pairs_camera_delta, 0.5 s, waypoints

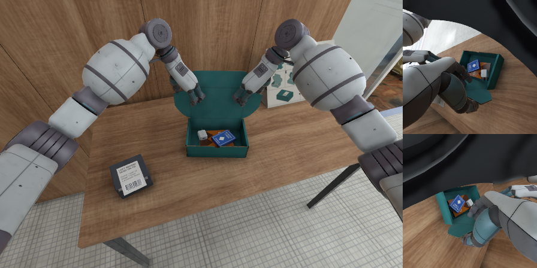R 196 -150 745, 1 34 94, -84 51 -18, 57, tips 21 19 153, 29 97 155, 6 96 155. L -62 -156 749, 0 34 94, -82 -54 19, 59, tips 22 -18 153, 30 -98 155, 6 -97 155. Base. Head 2 48. Camera 1450, 0 -67 -74

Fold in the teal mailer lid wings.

R: position x=-4 y=+5 z=-11 rotation rx=+0.3 ry=+5.3 rz=+15.1 grip=-1 thumb thumb_x=+0 thumb_y=+0 thumb_z=+0 index index_x=+0 index_y=+0 index_z=+0 middle middle_x=+0 middle_y=+0 middle_z=+0 | L: position x=+4 y=+6 z=-11 rotation rx=+0.1 ry=-5.0 rz=-14.9 grip=-1 thumb thumb_x=+0 thumb_y=+0 thumb_z=+0 index index_x=+0 index_y=+0 index_z=+0 middle middle_x=+0 middle_y=+0 middle_z=+0 | base forward=+0 left=+0 turn_left=+0.0
